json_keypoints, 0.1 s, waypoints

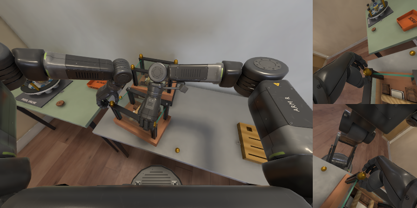R 305 16 217, 0 0 -100, -93 38 0, 31, tips 15 23 124, 21 70 125, 4 70 126, -13 70 121, -28 72 109. L 427 235 216, 0 0 -100, 4 -100 0, 31, tips 15 -24 124, 21 -70 126, 4 -69 125, -12 -70 122, -28 -72 110. Base. Head 0 51. Camera 70 2 654, 62 0 -79, 0 -100 0
{"right": {"points": [304.9, 16.2, 337.1, 328.3, 6.5, 217.0, 280.9, 25.8, 217.1], "thumb": [15.2, 23.4, 124.2], "index": [21.1, 69.6, 125.4], "middle": [4.3, 69.7, 125.5], "ring": [-12.6, 69.7, 121.2], "little": [-27.7, 72.2, 109.5]}, "left": {"points": [427.5, 234.9, 336.4, 428.0, 209.4, 216.4, 426.1, 260.0, 216.3], "thumb": [14.7, -24.0, 124.0], "index": [21.1, -69.8, 125.6], "middle": [4.3, -69.4, 125.3], "ring": [-12.5, -70.2, 122.0], "little": [-27.5, -71.8, 109.6]}, "base": [0.0, 0.0, 0.000], "head": [-0.001, 0.898]}

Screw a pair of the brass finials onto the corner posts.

{"right": {"points": [306.9, 14.3, 337.1, 325.8, 6.3, 217.0, 287.4, 21.9, 217.1], "thumb": [15.2, 28.4, 124.2], "index": [21.1, 64.6, 125.4], "middle": [4.3, 64.7, 125.5], "ring": [-12.6, 65.7, 121.2], "little": [-27.7, 67.1, 109.5]}, "left": {"points": [427.9, 233.9, 335.8, 427.8, 212.7, 215.9, 426.8, 254.4, 215.8], "thumb": [14.7, -28.0, 125.0], "index": [21.1, -63.7, 125.6], "middle": [4.3, -64.4, 125.3], "ring": [-12.5, -64.2, 122.0], "little": [-27.6, -66.7, 109.6]}, "base": [0.2, -0.2, 0.000], "head": [0.000, 0.897]}
